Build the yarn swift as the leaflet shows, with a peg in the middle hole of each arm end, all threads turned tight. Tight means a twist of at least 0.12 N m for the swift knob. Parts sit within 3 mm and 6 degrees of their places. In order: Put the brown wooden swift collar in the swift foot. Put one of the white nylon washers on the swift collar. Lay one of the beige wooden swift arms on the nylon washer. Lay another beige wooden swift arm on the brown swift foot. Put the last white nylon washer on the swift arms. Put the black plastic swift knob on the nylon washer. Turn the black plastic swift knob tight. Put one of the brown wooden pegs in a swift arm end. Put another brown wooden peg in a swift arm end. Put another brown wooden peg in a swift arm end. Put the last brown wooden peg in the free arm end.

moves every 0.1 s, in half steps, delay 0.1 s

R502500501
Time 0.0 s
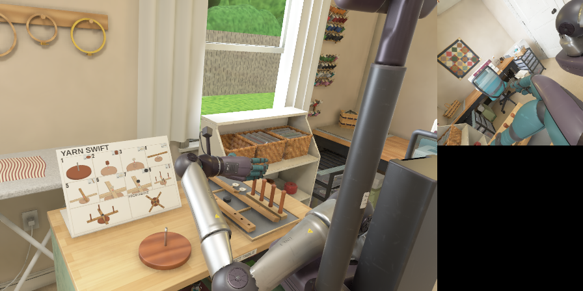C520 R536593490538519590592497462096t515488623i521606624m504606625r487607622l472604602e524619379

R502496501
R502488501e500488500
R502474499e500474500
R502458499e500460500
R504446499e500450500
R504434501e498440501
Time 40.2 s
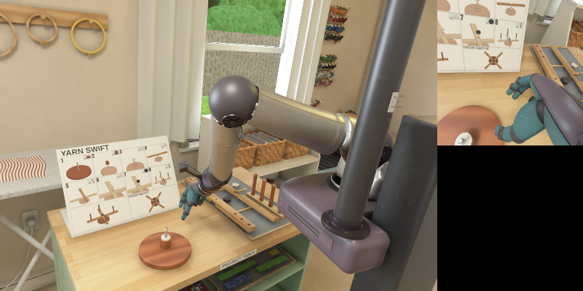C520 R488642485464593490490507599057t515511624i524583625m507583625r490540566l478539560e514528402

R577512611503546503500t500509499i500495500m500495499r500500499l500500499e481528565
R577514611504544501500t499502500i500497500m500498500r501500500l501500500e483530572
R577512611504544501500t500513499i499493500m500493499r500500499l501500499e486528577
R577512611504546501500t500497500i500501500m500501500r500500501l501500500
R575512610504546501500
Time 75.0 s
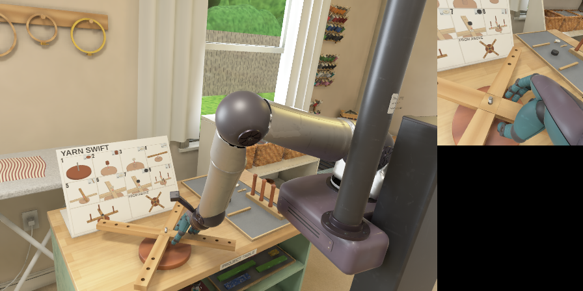C520 R484652462452588506514500599047t514515624i523577626m505577626r490541560l478540554e518532388

R504474501r500501503l500500502e510484484
R502456501r500500502e517470484
R502448501r500500502l501499502e519462484
R502454501l501500501e518466486
Rr500499501l501500501e511480488
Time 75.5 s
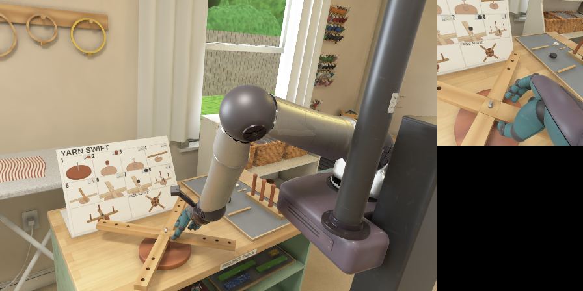C520 R484647462452588506514501599044t514517624i523576626m506576626r490541565l478539558e520528387

R502486501l500500501
hold
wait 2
Ri500501500m500499500
Rt500495501i499508501m500492497
Rt500484501i496519501m499478481
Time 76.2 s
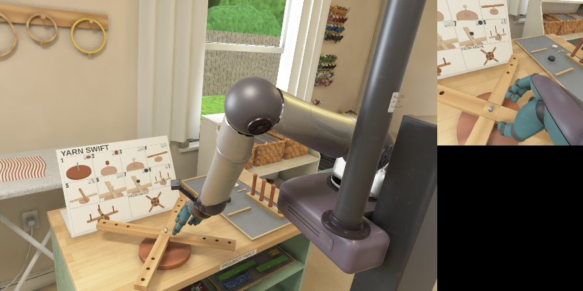C520 R484643462452588506514500599044t514517624i523576626m506576626r490540566l478539560e521525385

Rt501476499i495523499m500470462
Rt501477498i494520497m501479457
Ri495511497m501491474
hold
Rm500500495
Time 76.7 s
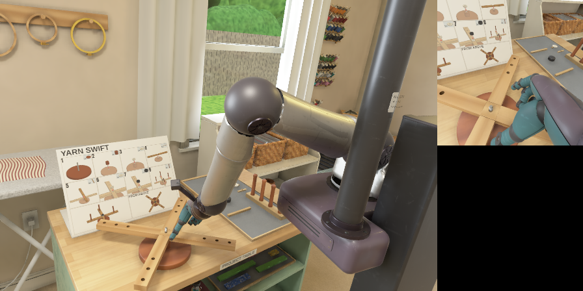C520 R484643462452588506514500599070t515489623i516604624m506544579r490540566l478539560e521525385

hold
hold
R516498527501498498500t500510501i500490502
R529496555501496498500t500516500i500483498
R545494590499492498500t500514498i500485496
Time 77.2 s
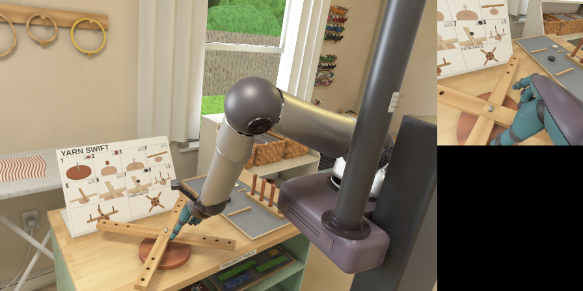C520 R485643463452588506514500599068t515491624i515603624m506544574r490540566l478539560e521525387

R554494609499490498500t500511493i500487487
R559494621499488498500t500512486i501488485
R563494624499488498500t500510486i501490489
R565494624499488498500t500508490i500497495
R564494626499488498500i500498499
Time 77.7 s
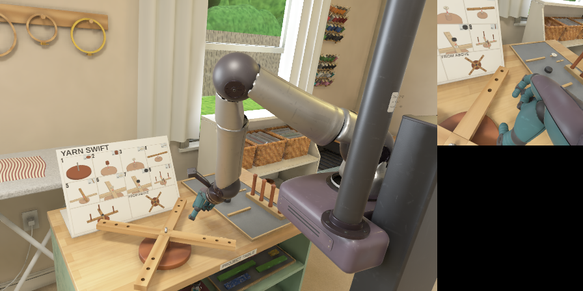C520 R495643484454589503508500600031t516514611i516577609m506544574r490540566l478539560e515518420

R564494626501488498500e527492650
R564494626501488498500t500502499e537496642
R566494627501488496500t501505499i501496499m500500497r500501498l500501498e546496634
R566492627501488496500t501501500i500499500m500499500r500501500l501500500e557496631
R566492627501488496500i500501500m500500501r500500501e564496626
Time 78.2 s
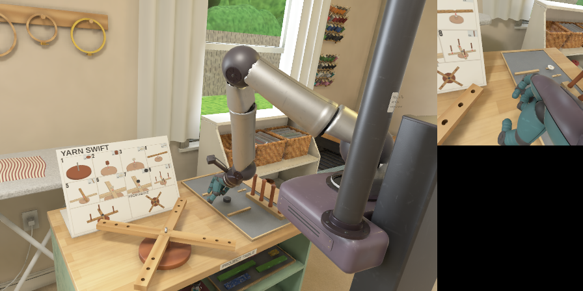C520 R508642510456590499499500600024t516520606i516574608m506544574r490540565l478539559e521516452

R566494627501488496500l500500501e572498620
R566494627501490496500i500501500e578500613
R568494627501490496500e582504604
R568492627501488496500e586506597
R566492627501488496500e590510592
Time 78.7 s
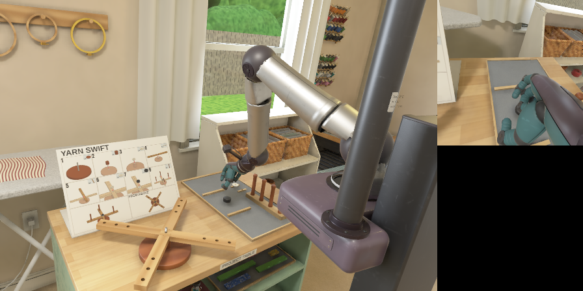C520 R520641536459591496491500600025t517519607i516575608m506544575r490540566l478539560e535516476

R566492627501488496500e593514586
R566494627501488496500e595520580
R566496627501490496500e594530574
R567502625501490496500e586542568
R561524615501490496500e571566562
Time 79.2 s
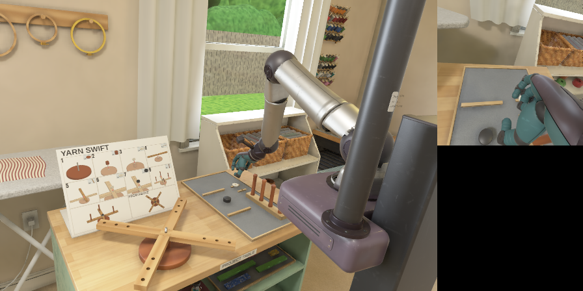C520 R533640562462592493483500598025t517519607i516575608m506544575r490540566l478539560e554519493

R554550601502490499500
R538572570
R522578541
R510558517
hold
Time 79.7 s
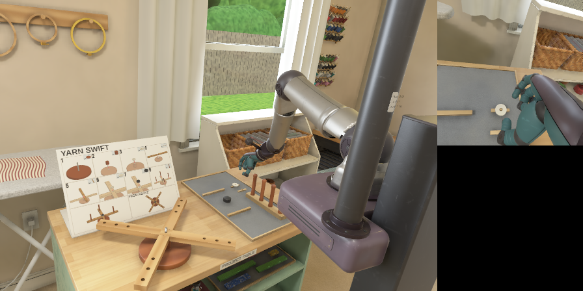C520 R543650580463593491477500597025t517519607i516575608m506544575r490540566l478539560e566534504

R502510501501500498500
R501502498
hold
hold
hold
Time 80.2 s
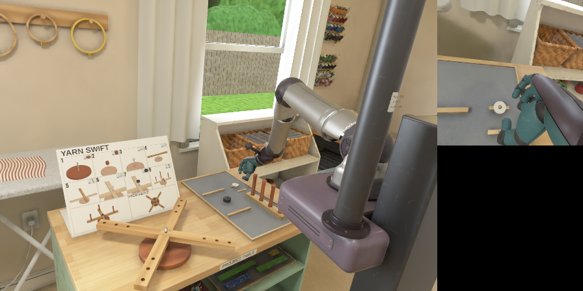C520 R544654581464593491477500597025t517519607i516575608m506544575r490540566l478539560e566539505

hold
hold
R499496496
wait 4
R488518507
R476538514
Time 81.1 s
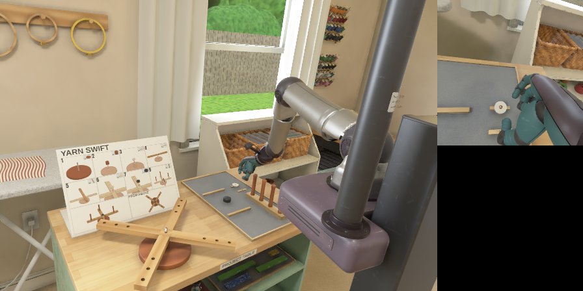C520 R543654581464593491477500597025t517519607i516575608m506544575r490540566l478539560e566538505

R469556517
R474562514
R483558508
R493550504
R500534500
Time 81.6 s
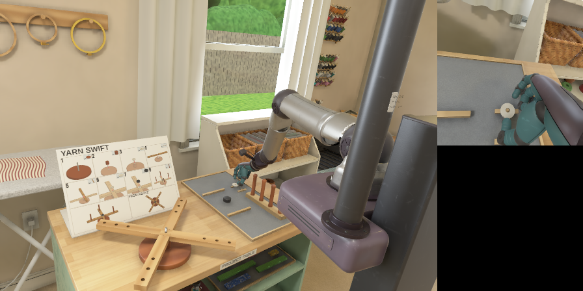C520 R538664584464593491476501597025t517519607i516575608m506544575r490540566l478539560e565550506

hold
hold
hold
hold
Rt500504500i500495500
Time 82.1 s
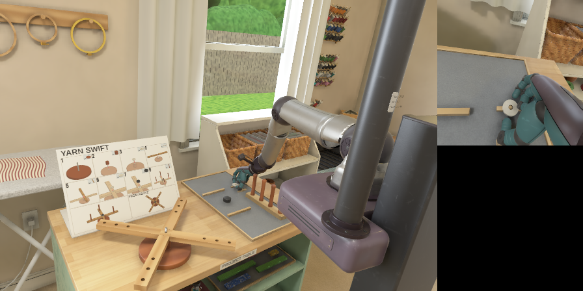C520 R538669584464593491477500597025t517519607i516575608m506544575r490540566l478539560e566554506

hold
Ri500495500
Ri500495500
Rt500503500i500495500
Ri501495500
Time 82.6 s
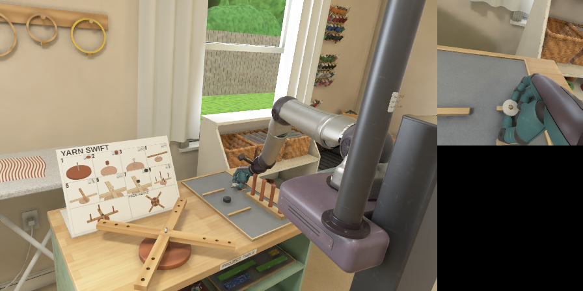C520 R538669584464593491477500597017t517523607i517567608m506544575r490540566l478539560e566554506

Rt501503500i501495500
Rt501503500i500500499
Rt500500499i500498499m500500499
Rt500502498i501496498m500500497r500500497l501500498
R501496498
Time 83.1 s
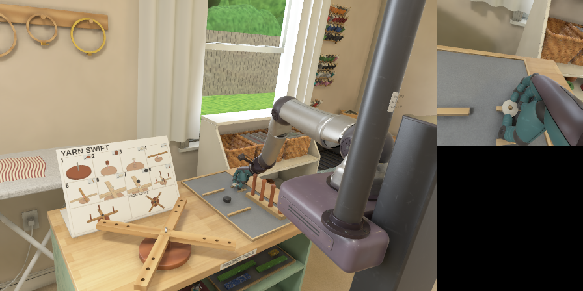C520 R538669584464593491477500597014t517526607i517566608m506544574r490540566l478539560e566554506

R501488498t500503499i501495498m500500497r500500497l501500497
R501474498m500500497r500500497
R501454498m500500497r500500497l500500498
R501434498t500503499i500496499m500500497r500500497l500500498
R497410489m500500497r500500497l500500498
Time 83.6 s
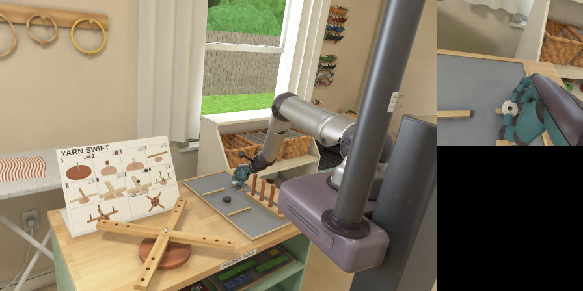C520 R538664584464593491477500597012t517527607i518564607m506544569r490540561l479539556e565551506

R489396472
R472412439m500500497r500501498l500501498
R455442404e453410459
R443472380e436430450
R437486370500500500500r499501499l500501499e422446441
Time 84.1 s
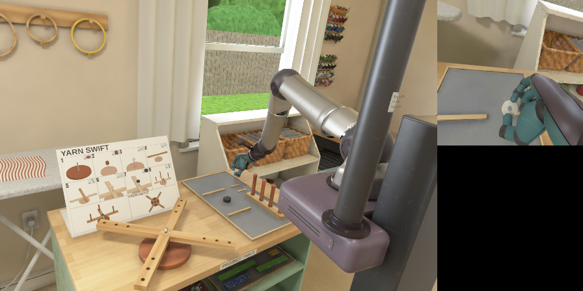C520 R533648574464593492477500597012t517527607i518564607m506544565r490541558l479540553e561532501

R438492366e416460435
R438494366e412466425
R440494366
R438496366
R437494368500502500500
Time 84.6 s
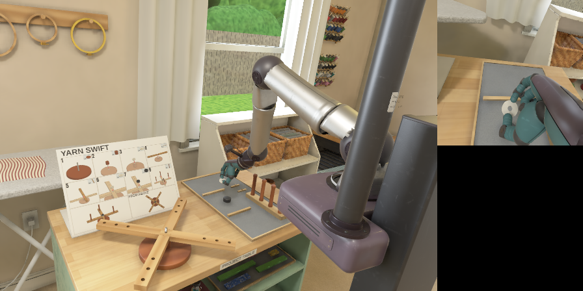C520 R519647547464593492477500597012t517527607i518564607m506544565r490542557l478541552e543522487

R438496366
R437494368e424488393
R439494368e430490389
R439494368e436492382
R440494366e443492378
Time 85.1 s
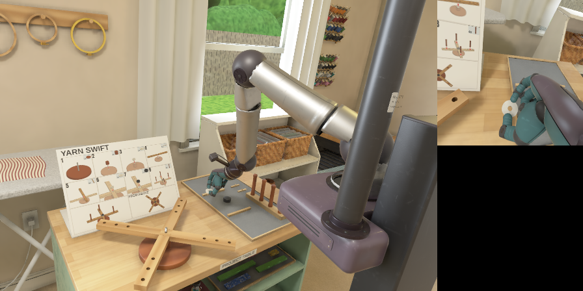C520 R506646521464593492478500598012t517527607i518564607m506544565r490542557l478541552e527519467

R438494366e451494371
R438494366e460494368
R437494368500502500500e468496361
R439494368e477498358
R440494373e485502358
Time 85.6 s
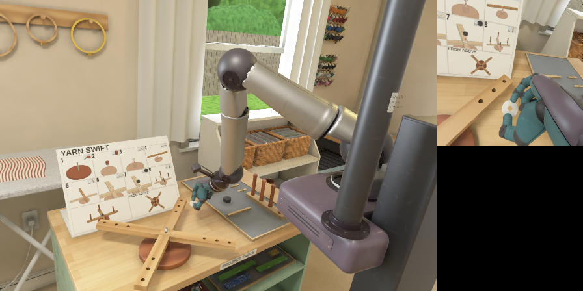C520 R493645494464593492479500598012t517527607i518564607m506544565r490542557l478541552e517517441

R445496378e495504362
R456496400e501506385
R466496425e504506412
R479496453e504504443
R488498474t499503497i500496500m500501500r500501500e502504468
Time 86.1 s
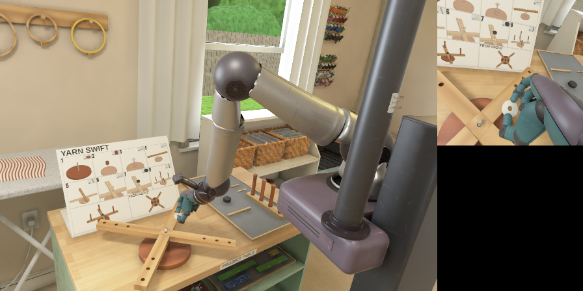C520 R482644473464593493479500598012t517527607i518564607m506544565r490542557l478541552e515518415

Re500504484
hold
hold
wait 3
R504498499
hold
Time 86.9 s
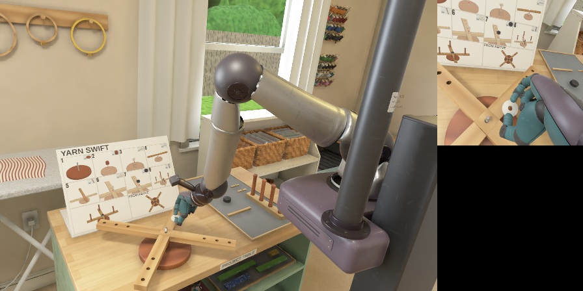C520 R481644471464593492479500598012t517528607i517565609m506545564r490542557l478541552e516518411

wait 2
R486500482496500499500
R472502466493500496500
R464506455493500496500
R467512458493500496500
R480516472
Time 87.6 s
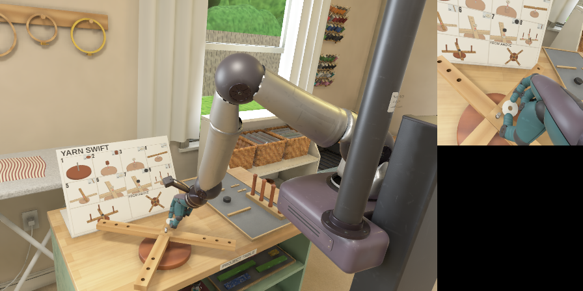C520 R477645466465593489479503598012t517528607i517565609m506545564r490542557l478541552e516518409

R491518485
R499518496
R501518498
hold
hold
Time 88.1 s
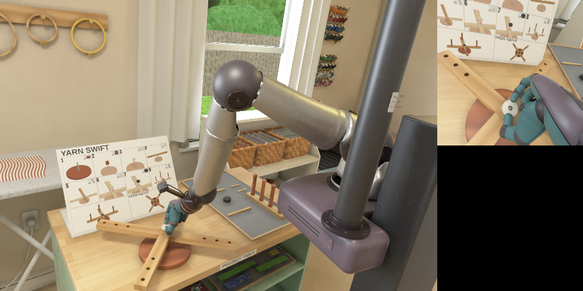C520 R475649463466593488479505598012t517528607i517565609m506545564r490542557l478541552e515521407

hold
hold
R502504501t500502498i501495497
R502510501
R502514501
R502514499
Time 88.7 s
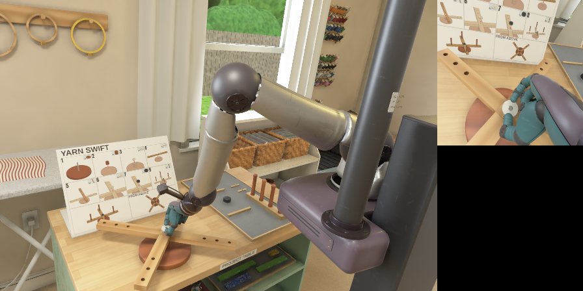C520 R475650463466593488479505598012t517528607i517565608m506545564r490542557l478541552e515522407

hold
R504506499
hold
hold
Rt499501499i500497500
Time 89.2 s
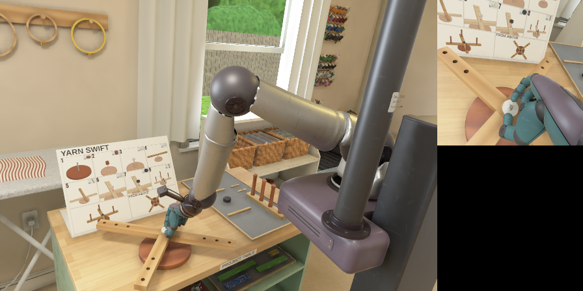C520 R475652463466593488479505598012t517528606i518565607m506545564r490542557l478541552e514524407

Ri500499500
Rt500499500i500501500
Rt500497500i500503499
R502498501t500494501i500505500
Rt499493500i499508500m500499504r500498503l500500502
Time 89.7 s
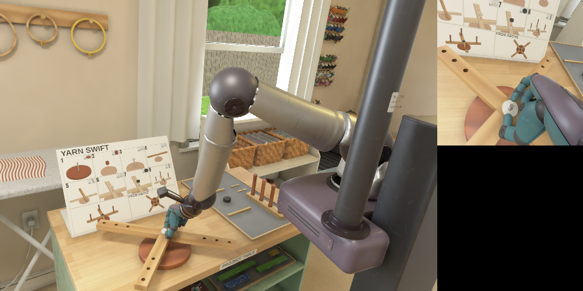C520 R475652463466593488479505598014t517526606i518566607m506545564r490542557l478541552e514524407

Rm500500506r500497504l500500503
Rm500500506r500499506l501498505
R502494501m500499505l500499503
R502472501i499501501m500499504r500501503
R502448501t500501500i500500501r500500502l500500502
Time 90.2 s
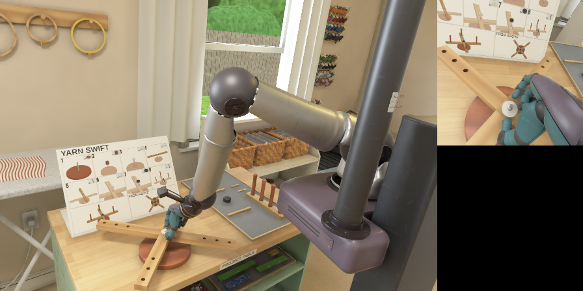C520 R475652463466593488479505598025t516519606i517574607m506544572r490540563l478540557e514524407

R502432499r500500502
R502430499
R502450499
R502472499l501499501
hold
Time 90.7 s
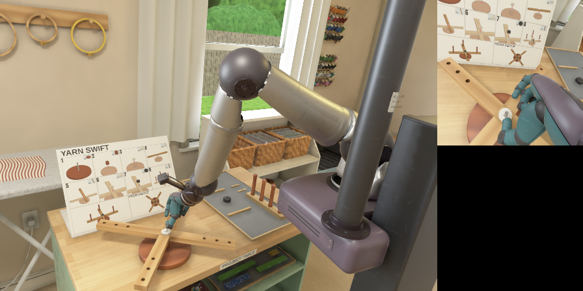C520 R475641463466593488479505598024t516520606i517574608m506543574r490541566l478540559e518514406

hold
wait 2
R502498501t501498504i500503505m500500504
Rt501490513i501513514m499505523
Rt502479517i502524516m499528544
Rt499472512i504526509m500552543
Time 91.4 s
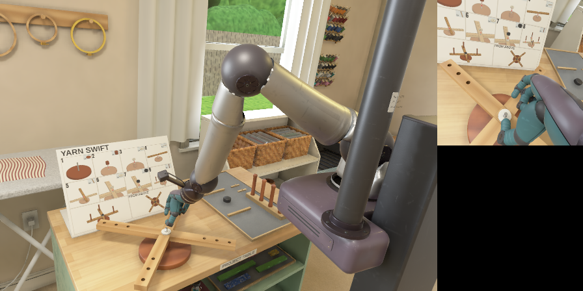C520 R475640463466593488479505598030t517517612i516580615m506543582r490540566l479539559e519513406

Rt498478504i506513503m501554525
Ri505506499m502533505
Rt499496499m501516500
hold
hold
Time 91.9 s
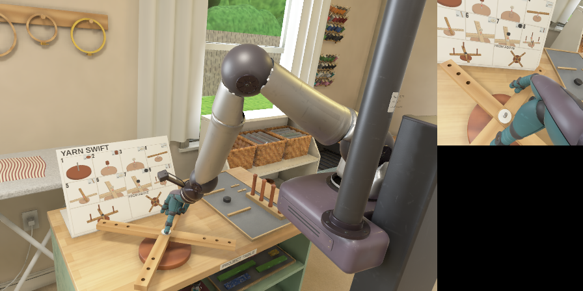C520 R475640463466593488479505598096t516488623i523605624m506603625r490540566l479539559e519513406

R519500523501496496500t500505501i500496501m500496500
R537502549502492494500t500512501i500484501m500488499
R557502581504488491500t499514501m500489500e494486594
R567502600505484489500t499513500i500488500m500488500
R577504609505482487500t500512500i500488500m500488500
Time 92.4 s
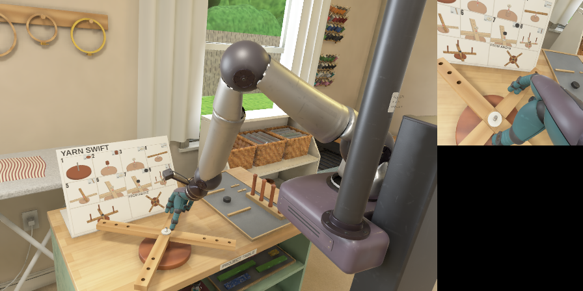C520 R479640469469594488476505597080t515499624i523592625m506596625r490540566l479539559e518512415

R580504614505482487500t500513500i500488500m500488500
R582504614505482489500t500506500i500495500m500488500
R582504614507482489500t500504500i500496500m500495500
R582506614507480487500t500503500m500496500
R582506614507480487500t500499500i501500500m500499500e535506612
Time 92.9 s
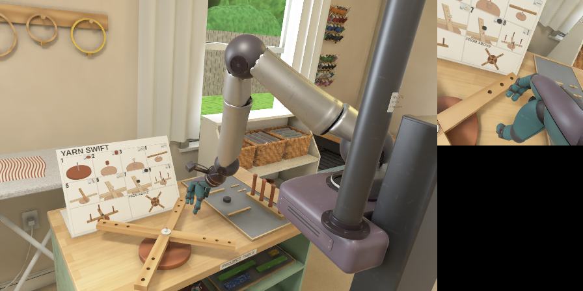C520 R495641492479597489464503593051t515513624i523579625m506579625r490540566l479539559e521509442

R582504614507480487500t500507499i500497499m500495499r500500499l500500499e540508608
R584504615509482488500t500502500i500499500m500499500r500499500l500500501e546510603
R584504615509482488500t501508499i500495499m500496499r500500499l500500499e550510600
R584504615509482490500t500499500i500501500m500502500r500500501l500500501e555514597
R582504614509482490500e557516591
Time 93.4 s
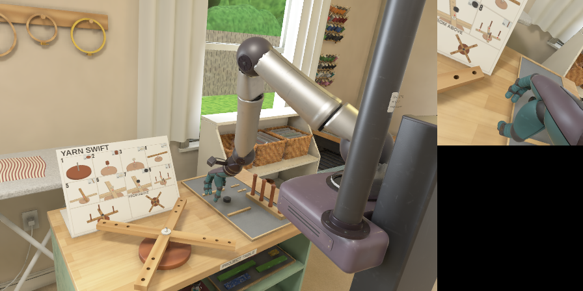C520 R512643516490599492452502588042t515518624i524575625m506576625r490540566l479539559e530510464

R582506612509482490500i500503501m500502501e560518588
R582510612511482490500
R579516608511484490500
R563536585508488492500
R544552555505492495500
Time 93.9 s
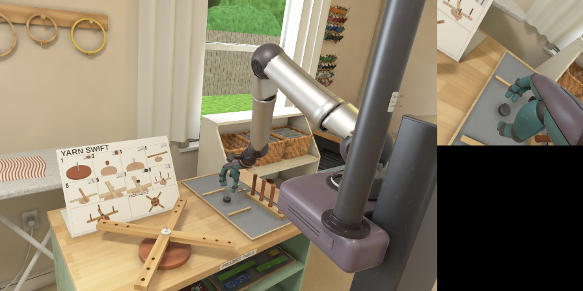C520 R528645540498600498441501581046t515517624i524578626m506577625r490540567l478539560e542515482

R522544526
R510526511502498499500
R505508503
hold
hold
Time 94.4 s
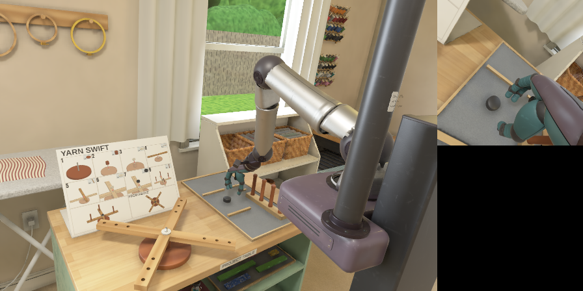C520 R534652547501600500438500578046t515517624i524578626m506577625r490540567l478539560e544522488

hold
R485512502
R470528505
R464544505
R470552503
R483550502
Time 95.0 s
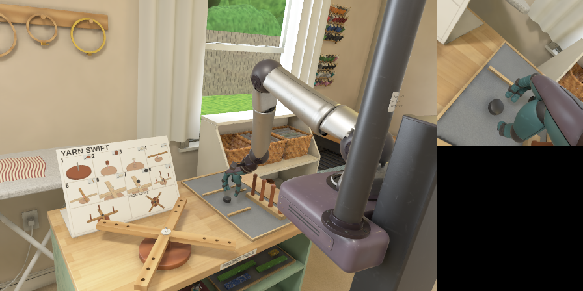C520 R530656548501600500438500578046t515517624i524578626m506577625r490540567l478539560e542526488

R494544498
R498530499
hold
hold
hold
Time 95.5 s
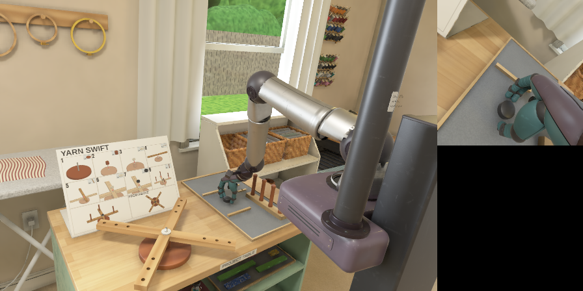C520 R528664548501600500438500578046t515517624i524578626m506577625r490540567l478539560e540534489

hold
Rt500506501i500494500m500494500
Rt500512501i500487500m500488500
Rt500512500i500487500m500488500
Rt500504499i500497499m500497499r500500499l500500499
Rt501513496i499495498m500495497r500500497l501500498
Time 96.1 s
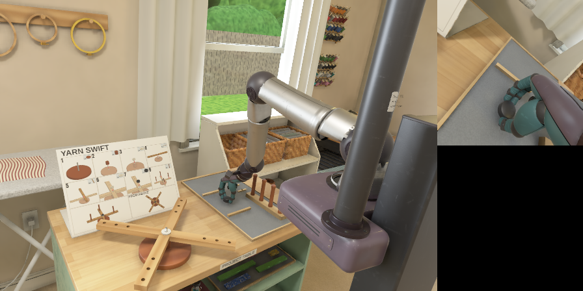C520 R528664548501600500438500578028t515525625i524568626m506568626r490540567l478539560e540534489

Rt502524493i498490497m499491496l501500497
R502494499t503527490i498487496m499487495r500500497
R502476499t502525491i498486496r500500497l501500497e501484496
R502452499t502526491i498485496m500485495r500500497e504460491
R501420498r500500497l501501498e516430488
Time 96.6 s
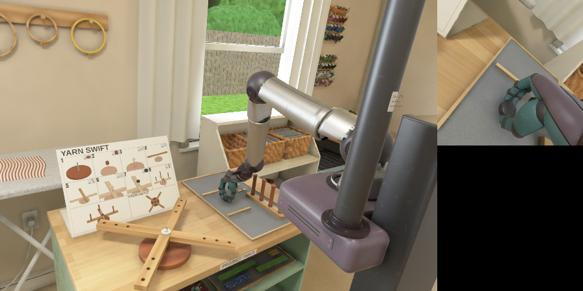C520 R528664548501600500438500578025t516528624i524568625m506568625r490540563l479539557e540533489

R498400491500498500500r500500497l500500498e522408481
R479400468499492502500e511408466
R460416440499486502500r500501497l500500498e494420451
R438444414500480500500
R426468396500478500500
